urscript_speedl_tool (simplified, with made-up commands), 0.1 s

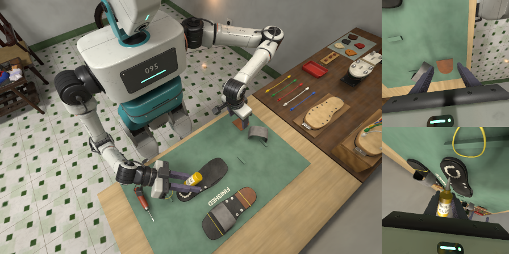R -14 703 183, 89 45 -3, -11 30 95, 34. L 187 706 478, 24 96 16, -57 0 82, 77. Base. Camera 781, -4 85 53, 100 5 0

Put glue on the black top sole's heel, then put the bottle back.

right: speedl(in_tool([0.003, -0.029, -0.029, 0.06, -0.01, -0.81]), a=5)
right: rq_move(194)
left: speedl(in_tool([0.000, 0.000, 0.000, 0.00, 0.00, 0.00]), a=5)
left: rq_move(102)
set_base([0.000, 0.000, 0.00])
